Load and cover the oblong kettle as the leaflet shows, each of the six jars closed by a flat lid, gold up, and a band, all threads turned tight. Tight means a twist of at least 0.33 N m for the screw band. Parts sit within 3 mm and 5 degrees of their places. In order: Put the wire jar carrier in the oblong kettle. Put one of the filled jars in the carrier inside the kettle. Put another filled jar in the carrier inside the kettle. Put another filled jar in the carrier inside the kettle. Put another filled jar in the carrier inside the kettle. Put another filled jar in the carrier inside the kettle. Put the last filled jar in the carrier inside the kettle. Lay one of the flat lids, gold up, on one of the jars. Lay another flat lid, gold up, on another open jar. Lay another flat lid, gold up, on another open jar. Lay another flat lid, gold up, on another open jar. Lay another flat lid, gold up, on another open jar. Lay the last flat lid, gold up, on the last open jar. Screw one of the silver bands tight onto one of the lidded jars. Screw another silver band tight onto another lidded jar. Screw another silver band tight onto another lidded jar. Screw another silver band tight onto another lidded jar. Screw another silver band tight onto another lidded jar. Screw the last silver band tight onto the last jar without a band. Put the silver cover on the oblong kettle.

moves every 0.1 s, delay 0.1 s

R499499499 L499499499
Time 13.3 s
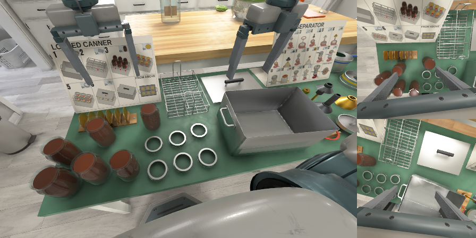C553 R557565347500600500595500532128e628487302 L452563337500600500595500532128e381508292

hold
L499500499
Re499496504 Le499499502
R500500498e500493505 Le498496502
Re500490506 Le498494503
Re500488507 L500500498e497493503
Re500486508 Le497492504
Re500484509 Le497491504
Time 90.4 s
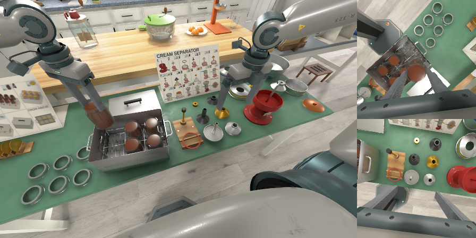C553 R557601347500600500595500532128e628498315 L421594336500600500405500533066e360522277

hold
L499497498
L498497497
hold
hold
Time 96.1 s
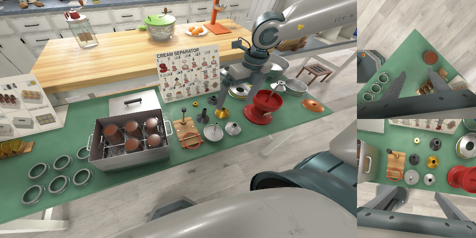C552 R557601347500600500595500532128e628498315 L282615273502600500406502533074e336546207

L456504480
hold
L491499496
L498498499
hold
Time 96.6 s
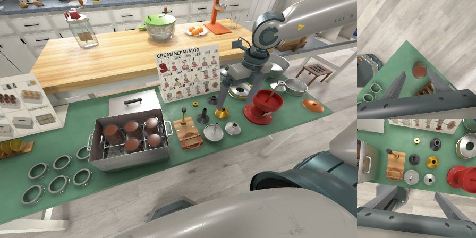C552 R557601347500600500595500532128e628498315 L266617265501600500405501533074e336546217

hold
B501500500
B508497500
B518494499
B523492499
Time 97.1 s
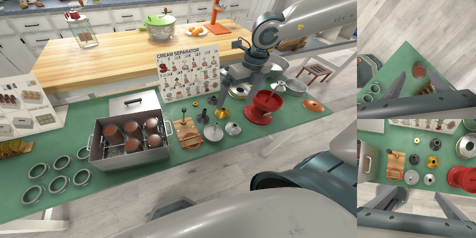C552 R557601348500600500595500532128e628498316 L266617265500600500405500533074e336546218

B517494499
hold
hold
hold
hold
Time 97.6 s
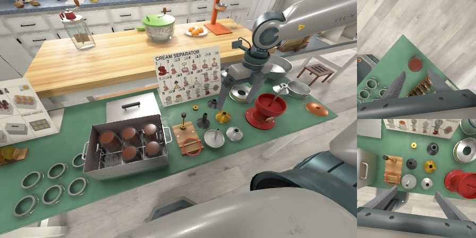C553 R557601346500600499595500532128e628498313 L266617264500600500405500533074e336546215

hold
hold
hold
hold
hold
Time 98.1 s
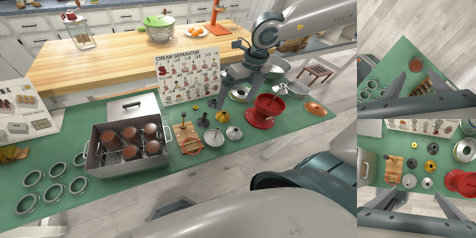C553 R557601347500600500595500532128e628498315 L266617265500600500406500533074e336546217

hold
hold
hold
hold
L502499499500500500516
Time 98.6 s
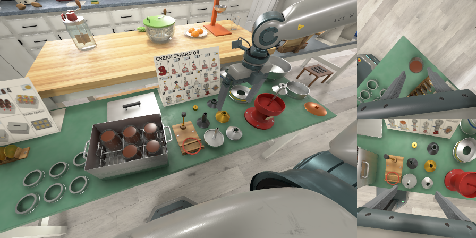C552 R557601347500600500595500532128e628498315 L266617265500600500405500533074e336546217

L502504499
L502510499
L502521499
L502527499
L502523499
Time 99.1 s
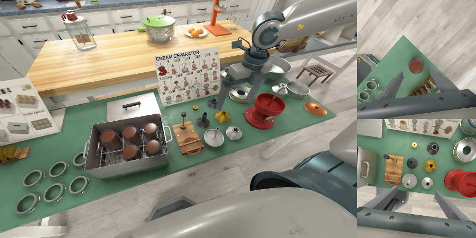C552 R557601347500600500595500532128e628498315 L266620265500600500405500533090e336547217

hold
hold
hold
L502499499500499501500
hold
